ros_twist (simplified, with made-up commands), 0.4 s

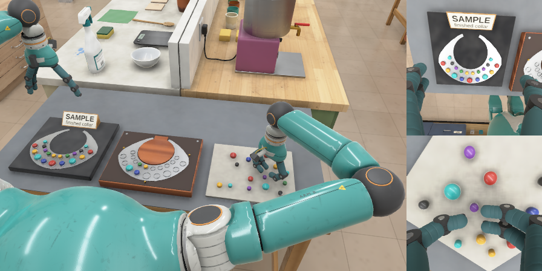R 446 -370 26, 0 1 -100, 68 73 1, 16, tips 0 -17 129, 12 16 131, -12 16 131. L 500 304 231, 0 0 -100, 0 -100 0, 126, tips 0 75 145, 12 -74 147, -12 -74 147. Base. Camera -207 -265 757, 73 11 -67, 15 -99 0

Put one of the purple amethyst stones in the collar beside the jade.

right_twist: {linear: {x: -0.003, y: 0.002, z: -0.015}, angular: {x: 0.00, y: 0.00, z: 0.00}}
right_gripper: {position: 0.017}
right_thumb: {thumb_x: 0.000, thumb_y: 0.000, thumb_z: 0.000}
right_index: {index_x: 0.000, index_y: 0.000, index_z: 0.000}
right_middle: {middle_x: 0.000, middle_y: 0.000, middle_z: 0.000}
left_twist: {linear: {x: 0.000, y: 0.000, z: 0.000}, angular: {x: 0.00, y: 0.00, z: 0.00}}
left_gripper: {position: 0.126}
left_thumb: {thumb_x: 0.000, thumb_y: 0.000, thumb_z: 0.000}
left_index: {index_x: 0.000, index_y: 0.000, index_z: 0.000}
left_middle: {middle_x: 0.000, middle_y: 0.000, middle_z: 0.000}
cmd_vel: {linear: {x: 0.000, y: 0.000}, angular: {z: 0.000}}
